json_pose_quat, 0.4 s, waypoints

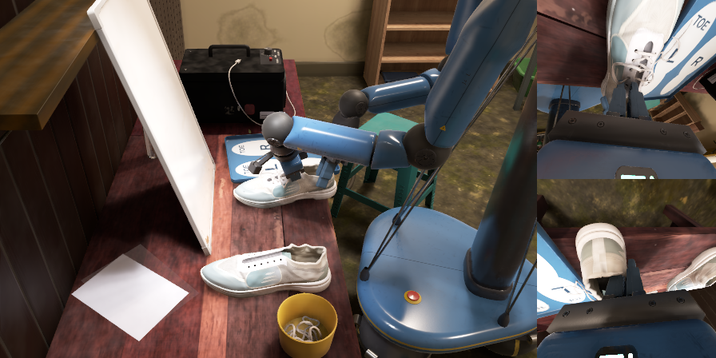R 383 71 58, 24 38 -89, -58 79 18, 9. L 453 95 86, -8 -48 -87, 55 -75 36, 10. Base. Camera 239 1090 825, 22 -77 -60, -96 -28 1
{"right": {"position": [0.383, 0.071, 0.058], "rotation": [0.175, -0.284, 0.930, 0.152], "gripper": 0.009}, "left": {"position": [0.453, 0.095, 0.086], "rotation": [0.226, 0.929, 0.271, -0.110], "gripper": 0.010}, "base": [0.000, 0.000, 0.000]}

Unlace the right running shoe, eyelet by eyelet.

{"right": {"position": [0.383, 0.071, 0.053], "rotation": [0.174, -0.285, 0.930, 0.151], "gripper": 0.000}, "left": {"position": [0.464, 0.101, 0.080]}}
